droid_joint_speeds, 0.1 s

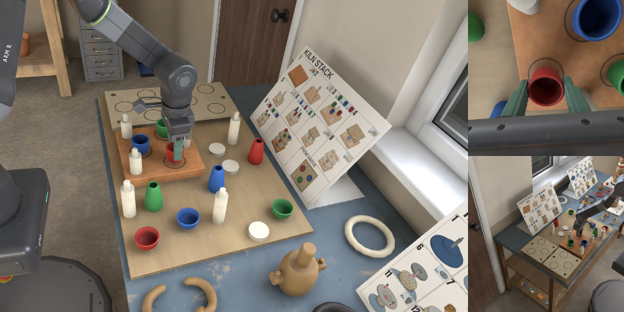R joints -22 37 97 0 45 14, 494 107 86, 0 0 -100, -13 99 0, 47. Torso joints 445. Base. Camera 386 -615 724, 27 70 -66, 96 -25 13

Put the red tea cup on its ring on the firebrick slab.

[0.00, 0.06, 0.02, 0.00, -0.08, 0.00, 0.63, 0.000, 0.000, 0.000, 0.00]
